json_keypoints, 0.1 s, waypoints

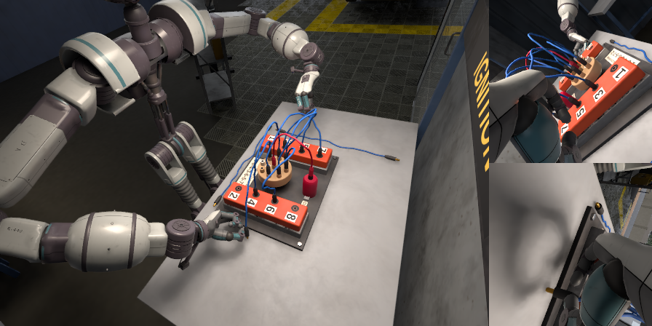R 492 -261 44, 75 46 -48, -63 71 -30, 7, tips 24 39 133, 26 78 135, 8 54 93. L 523 299 162, 32 -25 -91, 2 97 -26, 6, tips 24 -39 133, 26 -77 135, 9 -54 93. Base. Camera 800 -596 807, -43 57 -70, 87 48 -14
{"right": {"points": [402.6, -316.2, 102.4, 500.8, -271.0, 48.5, 483.7, -251.8, 40.3], "thumb": [24.2, 38.7, 133.1], "index": [26.5, 78.0, 134.8], "middle": [8.4, 54.1, 92.7]}, "left": {"points": [484.9, 329.1, 271.8, 523.6, 311.6, 158.8, 523.2, 286.2, 165.7], "thumb": [24.1, -39.1, 132.7], "index": [26.2, -77.4, 135.3], "middle": [8.9, -54.2, 92.5]}, "base": [0.0, 0.0, 0.000]}

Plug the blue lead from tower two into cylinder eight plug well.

{"right": {"points": [408.4, -313.3, 95.0, 507.7, -267.9, 43.4, 490.8, -248.6, 35.0], "index": [26.5, 77.8, 134.8], "middle": [8.4, 54.7, 92.4]}, "left": {"points": [484.6, 329.5, 272.1, 523.4, 311.9, 159.2, 522.9, 286.6, 166.0], "thumb": [24.3, -39.2, 132.7], "index": [26.2, -77.3, 135.3], "middle": [8.9, -54.2, 92.7]}, "base": [-0.5, 0.2, 0.000]}
